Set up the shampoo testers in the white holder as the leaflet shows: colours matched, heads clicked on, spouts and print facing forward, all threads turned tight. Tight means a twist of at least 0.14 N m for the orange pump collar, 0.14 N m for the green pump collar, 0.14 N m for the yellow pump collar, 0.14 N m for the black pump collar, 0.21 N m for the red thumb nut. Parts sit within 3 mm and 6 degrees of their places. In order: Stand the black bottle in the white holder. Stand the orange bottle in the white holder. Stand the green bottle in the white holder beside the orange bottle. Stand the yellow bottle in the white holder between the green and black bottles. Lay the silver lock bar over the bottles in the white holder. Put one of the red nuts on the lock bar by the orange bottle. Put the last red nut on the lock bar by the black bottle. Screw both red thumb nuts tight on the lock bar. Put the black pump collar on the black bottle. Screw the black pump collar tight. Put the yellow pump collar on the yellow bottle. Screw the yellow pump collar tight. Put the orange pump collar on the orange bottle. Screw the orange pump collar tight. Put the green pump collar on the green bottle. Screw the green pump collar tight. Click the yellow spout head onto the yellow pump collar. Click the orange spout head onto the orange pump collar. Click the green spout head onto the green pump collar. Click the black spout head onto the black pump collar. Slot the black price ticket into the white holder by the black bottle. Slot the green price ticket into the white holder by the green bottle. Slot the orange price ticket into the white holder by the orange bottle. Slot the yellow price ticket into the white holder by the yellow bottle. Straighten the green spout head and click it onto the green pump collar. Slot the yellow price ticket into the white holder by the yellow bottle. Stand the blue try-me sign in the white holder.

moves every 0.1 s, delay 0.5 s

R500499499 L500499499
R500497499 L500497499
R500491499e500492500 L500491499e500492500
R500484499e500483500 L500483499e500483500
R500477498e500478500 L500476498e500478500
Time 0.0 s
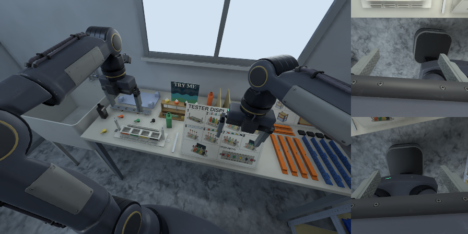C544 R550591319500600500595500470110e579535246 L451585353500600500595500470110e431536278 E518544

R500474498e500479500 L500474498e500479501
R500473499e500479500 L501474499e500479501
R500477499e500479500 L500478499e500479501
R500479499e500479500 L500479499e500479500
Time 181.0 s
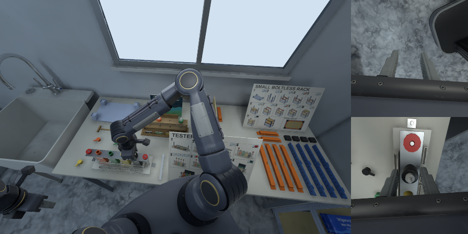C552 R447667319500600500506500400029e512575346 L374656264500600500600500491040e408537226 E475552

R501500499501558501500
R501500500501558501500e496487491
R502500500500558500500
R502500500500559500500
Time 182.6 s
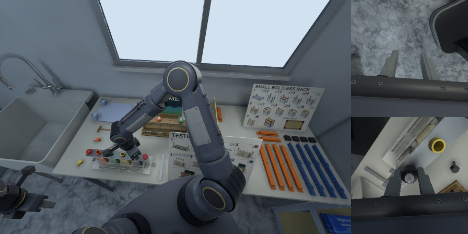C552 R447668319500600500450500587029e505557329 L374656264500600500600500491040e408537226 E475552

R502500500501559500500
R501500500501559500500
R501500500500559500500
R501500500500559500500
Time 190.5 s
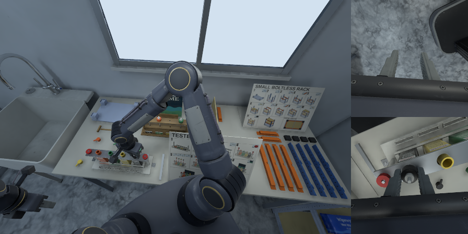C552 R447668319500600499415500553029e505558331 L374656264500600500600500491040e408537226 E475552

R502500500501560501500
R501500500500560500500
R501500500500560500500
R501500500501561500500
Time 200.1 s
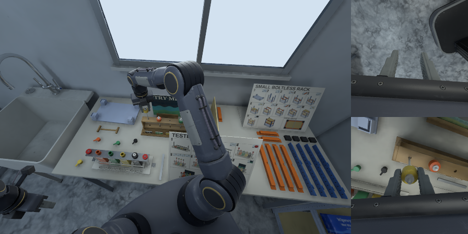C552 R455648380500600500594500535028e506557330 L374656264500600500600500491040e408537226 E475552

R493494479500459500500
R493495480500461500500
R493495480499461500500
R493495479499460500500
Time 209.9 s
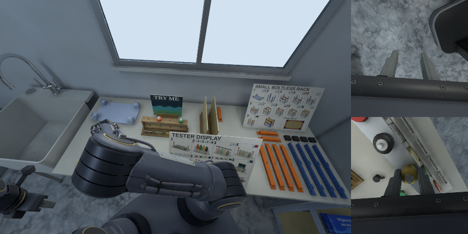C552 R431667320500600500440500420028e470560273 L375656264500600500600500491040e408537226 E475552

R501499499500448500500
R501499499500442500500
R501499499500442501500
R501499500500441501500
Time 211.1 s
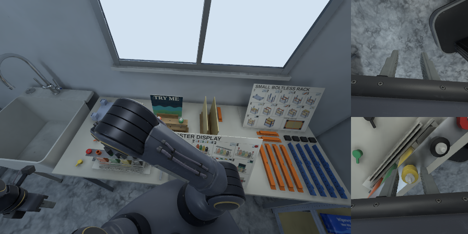C552 R431667321500600500583500444039e479553292 L375656264500600500600500491040e408537226 E475552

R502499500500442500500
R502499499500442500500
R501499499500441499500
R501500499500442500500
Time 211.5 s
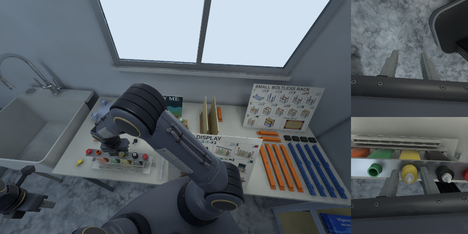C552 R430667320500600500593500536039e483553301 L375656264500600500600500491040e408537226 E475552

R501500500500442500500
R502500500500441500500
R501499499500442500500
R501499499500442500500
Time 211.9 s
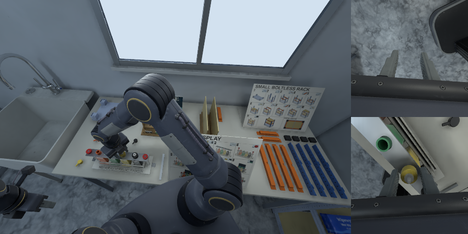C552 R431667320500600500545500590039e487554310 L375656264500600500600500491040e408537226 E475552

R501500499500441500500
R502500500500441500500
R501499500500442500500
R501499500500442500500
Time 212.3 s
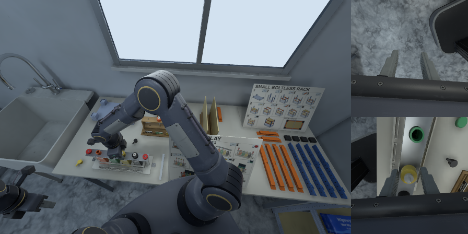C552 R431667320500600500462500593039e490558319 L375656264500600500600500491040e408537226 E475552

R501500499500441500500
R502500499500442500500
R502499500500442500500
R501499500500442500500
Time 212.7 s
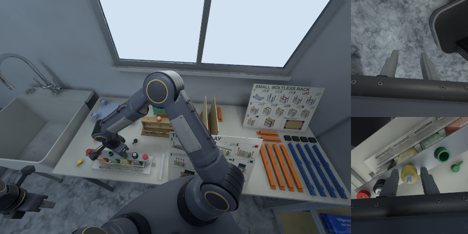C552 R431667320500600500405500532039e493562326 L375656264500600500600500491040e408537226 E475552

R501500499500441500500
R501500499500442500500
R501500499499454500500
R501499500499477500500
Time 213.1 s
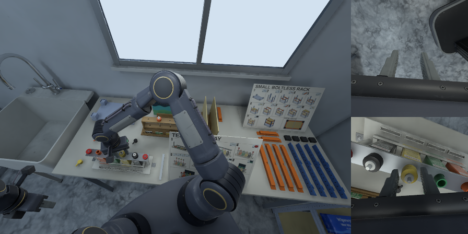C552 R431667320500600500419501441039e496567333 L375656264500600500600500491040e408537226 E475552

hold
hold
hold
R501499499500500501482
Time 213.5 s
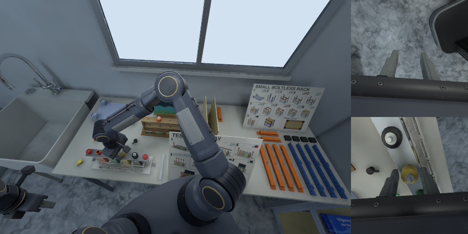C552 R431668320500600500479500402039e497572338 L375656264500600500600500491040e408537226 E475552

hold
hold
hold
hold
hold
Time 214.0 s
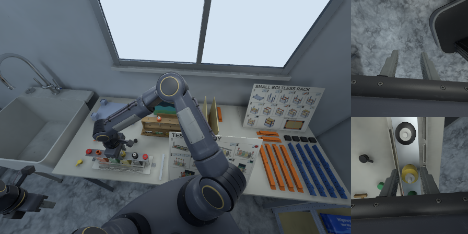C552 R430667320500600500491500400039e498573338 L375656264500600500600500491040e408537226 E475552

R502500500500513500500
R502500500500535500490
R502500500500552500500
R501500499500558500500
R501500499500559500500
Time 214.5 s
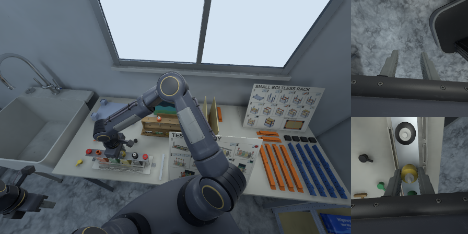C552 R430667320500600500489500401029e498573338 L375656264500600500600500491040e408537226 E475552

R501500499500558500500
R501500500500560500500
R501500500500560500500
R501500499500559500500
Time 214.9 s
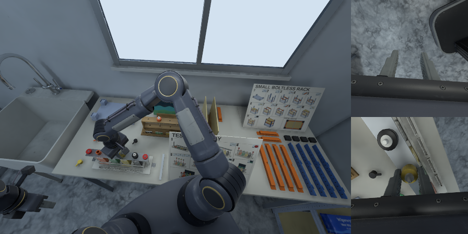C552 R430668320500600500425500433028e496568334 L375656264500600500600500491040e408537226 E475552

R501500499500558500500
R501500499500559500500
R501500500500559500500
R501500500500558500500
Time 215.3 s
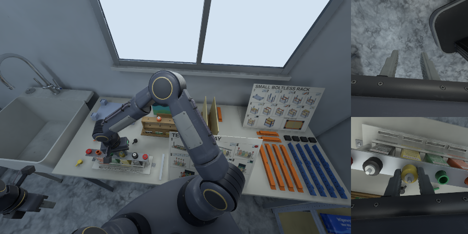C552 R430668320500600500401500513028e494563328 L374656264500600500600500491040e408537226 E475552

R501500500500560500500
R501500500501559500500
R501500500501558500500
R501500500500559500500
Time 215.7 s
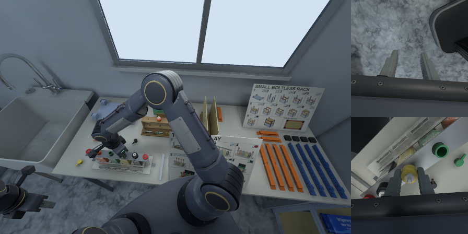C552 R431668320500600500435500576028e490558320 L374656264500600500600500491040e408537226 E475552

R501500500500559500500
R501500500501558500500
R501500500501558500500
R501500500501558500500
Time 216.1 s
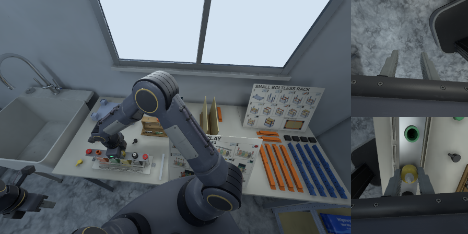C552 R431668320500600500516500599028e487555312 L374656264500600500600500491040e408537226 E475552

R501500500501558500500
R501500500501558500500
R501500500501560500500
R502500500500558500500
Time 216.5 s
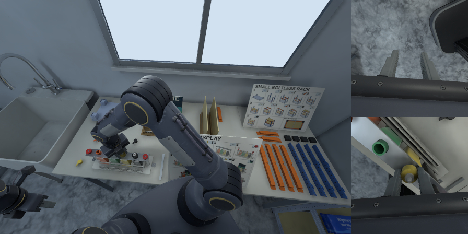C552 R431668320500600500585500553028e483554303 L375656264500600500600500491040e408537226 E475552

R502500500500558501500
R501500499501558500500
R501500499501559500500
R501500500501559500500
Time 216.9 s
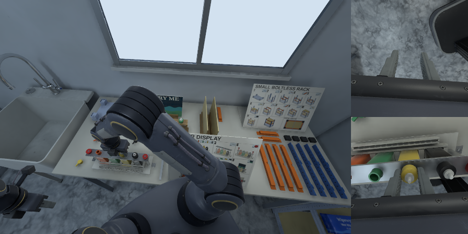C552 R430668320500600500596500470028e479554294 L375656264500600500600500491040e408537226 E475552

R502500500500559500500
R502500500500558500500
R502500500501559500500
R501500499501546500500
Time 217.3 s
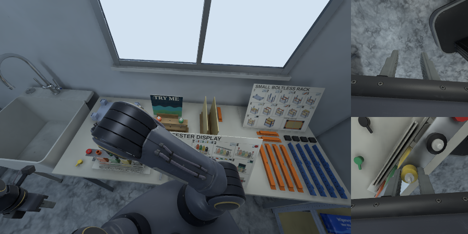C552 R431668320500600500542500409028e475556284 L375656264500600500600500491040e408537226 E475552

R501500500501524500500e494508487
R501500500
hold
hold
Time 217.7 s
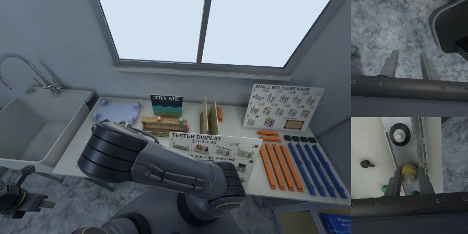C552 R431668320500600500450500413028e471560275 L375656264500600500600500491040e408537226 E475552

R502500500500499500511
hold
hold
hold
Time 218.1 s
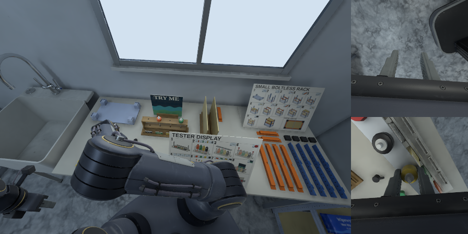C552 R431668321500600500440500420028e469561272 L375656264500600500600500491040e408537226 E475552

hold
hold
R501499499500488500500
R501499499500466500500
R501498500500450500500
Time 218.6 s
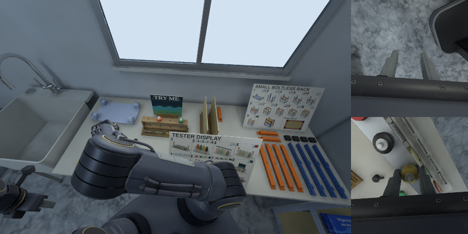C552 R431668321500600500441500419039e469561272 L375656264500600500600500491040e408537226 E475552

R501498500500443501500
R501499500500443501500
R501499499500443500500
R501499499500443500500
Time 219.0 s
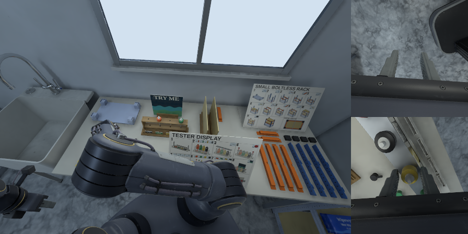C552 R431668320501600500460500409039e470560274 L375656264500600500600500491040e408537226 E475552

R501499500500442500500
R502500500500442500500
R501500500500442500500
R501499499500443500500
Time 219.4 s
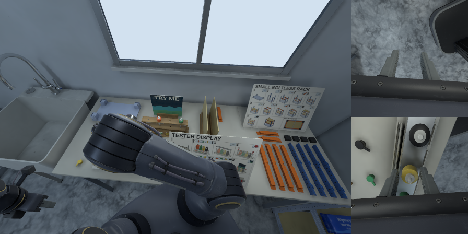C552 R431668320500600500539500408039e474556283 L375656264500600500600500491040e408537226 E475552

R501499499500443500500
R501499499500444500500
R501499500500442500500
R501499500500442500500
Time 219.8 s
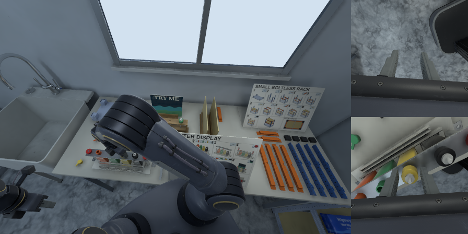C552 R431668321500600500595500468039e478554293 L375656264500600500600500491040e408537226 E475552

R502499500500442500500
R502500499500443500500
R502500499500443499500
R501500499500443499500
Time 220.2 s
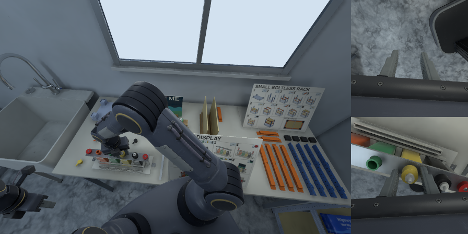C552 R431668320500600500588500548039e483553302 L375656264500600500600500491040e408537226 E475552

R501499500500443500500
R501499500499443500500
R501499499500444500500
R501500499500443500500
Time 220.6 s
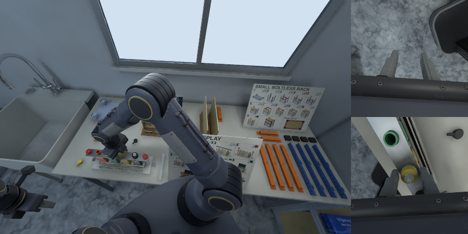C552 R431668320500600500522500597039e486555311 L375656264500600500600500491040e408537226 E475552

R502500499500443500500
R502499500500443500500
R501499500500444500500
R501500499500444500500
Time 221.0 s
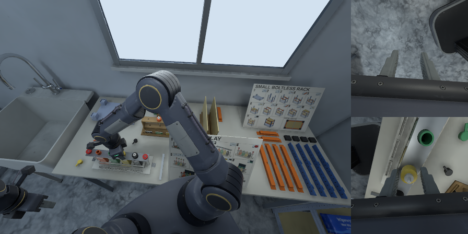C552 R430668320500600500435500576039e490558319 L375656264500600500600500491040e408537226 E475552

R501500499500444500500
R502499500500443500500
R501499500500442500500
R501500499499455500500
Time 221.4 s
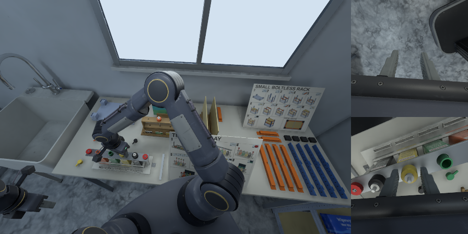C552 R430668320500600500400500503039e493562327 L375656264500600500600500491040e408537226 E475552

R501500499500478500500
hold
hold
hold
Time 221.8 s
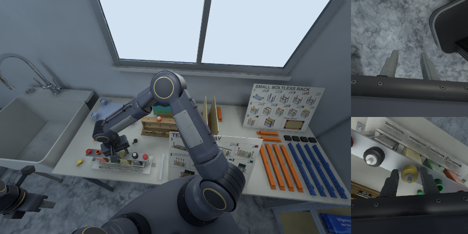C552 R431668320500600500424501435039e496567333 L375656264500600500600500491040e408537226 E475552

R501499500500500500482
hold
hold
hold
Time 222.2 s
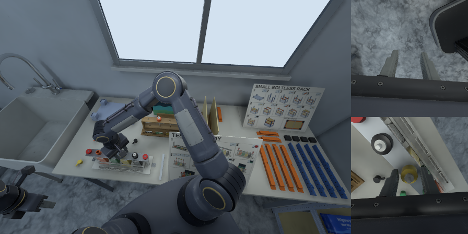C552 R431668320500600500438501422039e496569334 L375656264500600500600500491040e408537226 E475552

hold
hold
R502500499500513501500
R502500499500535501490
R502500499500552500500
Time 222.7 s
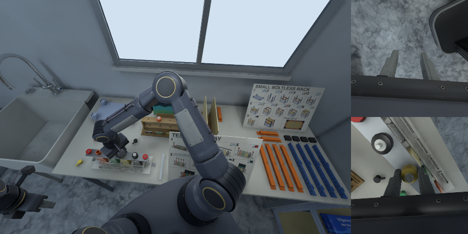C552 R430668320501600500438501421028e496569334 L375656264500600500600500491040e408537226 E475552

R501500500500558500500
R501500500500559500500
R501500499500558500500
R501500499500558501500
R501500499500558501500
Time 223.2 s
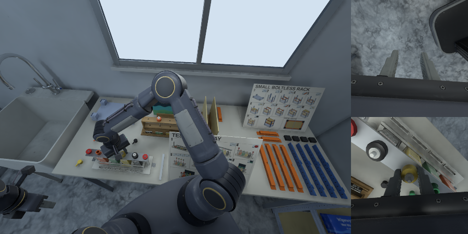C552 R431668320500600500406500465028e495566331 L375656264500600500600500491040e408537226 E475552

R501500500500560500500
R501500500500559500500
R501500500501559500500
R501500500501559500500
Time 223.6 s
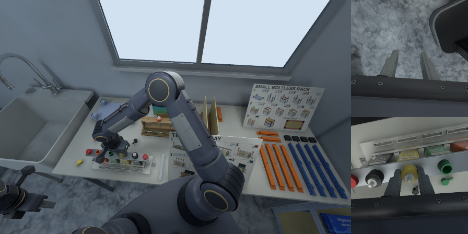C552 R431668320500600500407500536028e492561325 L375656264500600500600500491040e408537226 E475552

R501500500501559500500
R501500500501559500500
R501500500501558500500
R501500500501559500500
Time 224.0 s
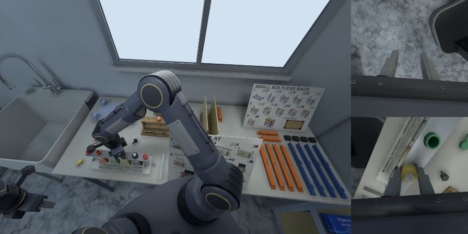C552 R431668320500600500466500594028e489557317 L374656264500600500600500491040e408537226 E475552

R501500500501557500500
R501500501501558500500
R501500501501559500500
R501500500501559500500
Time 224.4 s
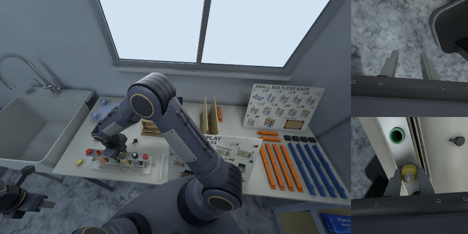C552 R431669320500600500549500587028e485555308 L374656264500600500600500491040e408537226 E475552

R501500500500558500500
R502500500500558500500
R502500500501558500500
R502500500501558500500
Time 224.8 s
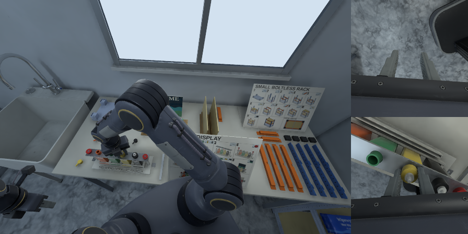C552 R431669320500600500598500521028e481554299 L375656264500600500600500491040e408537226 E475552

R502500500501554500500
R501500500500549500500
R501500500500539500500
R501500500500529500500
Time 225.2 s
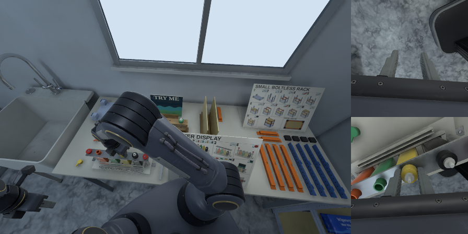C552 R431669320500600500580500440028e477555290 L375656264500600500600500491040e408537226 E475552

R502500499501519500500
hold
R501500500500503500500
hold
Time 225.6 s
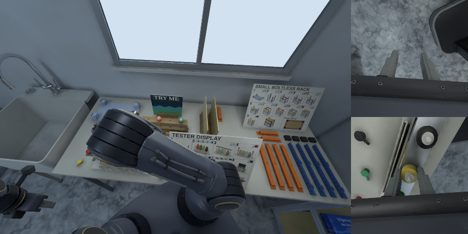C552 R431669321500600500523500403028e473557282 L375656264500600500600500491040e408537226 E475552

hold
R502500500500500500513
hold
hold
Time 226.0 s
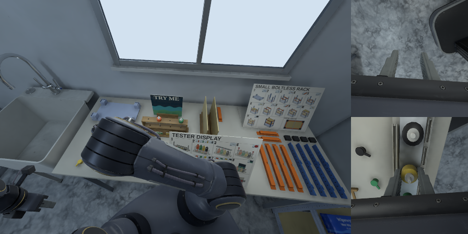C552 R431669320500600500507500400028e473557280 L375656264500600500600500491040e408537226 E475552

hold
hold
hold
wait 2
R501491499
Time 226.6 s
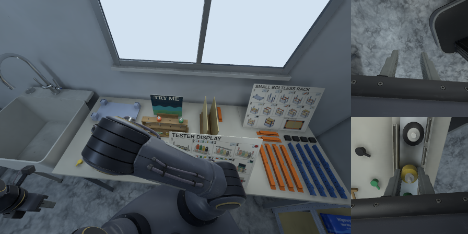C552 R431669321500600500507500400041e473558280 L375656264500600500600500491040e408537226 E475552

R502482500
R508471502500495501500
R516463504500488500500 L503499501500500500506
R527458507500479500500 L509499508
R535457510500473500500 L517499517
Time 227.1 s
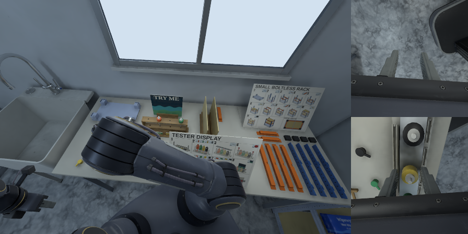C552 R431668320500600500507500400041e473557280 L375656264500600500600500491040e408537226 E475552

R539458512500470500500 L527500529
R540457513500469500500 L534500538
R540459513500470499500 L537500541
R543461513500469499500 L538500542
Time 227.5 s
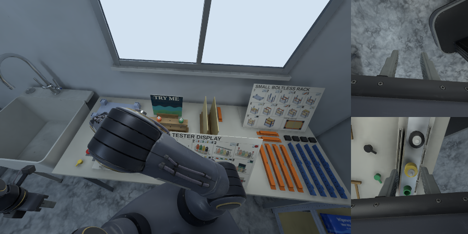C552 R438652323500600500528500404041e483548280 L377656267500600500600500491045e408537227 E475552

R547469514500468499500e549484507 L537500541
R552476516500467500500 L538500542
R553487516500468500500 L537500541
R555496517500469499500 L537500541
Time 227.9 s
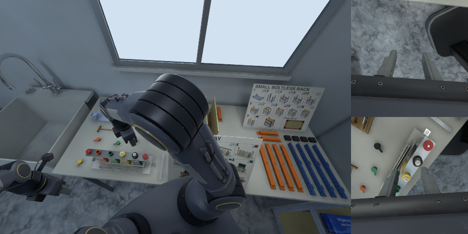C552 R454634328500600500566500425041e503536284 L390656282500600500600500491046e406538232 E475552

R557503518500470499500 L538500542
R557507517500470500500 L538500542
R556510517501470500500 L537500541
R554512516501470499500 L537500541
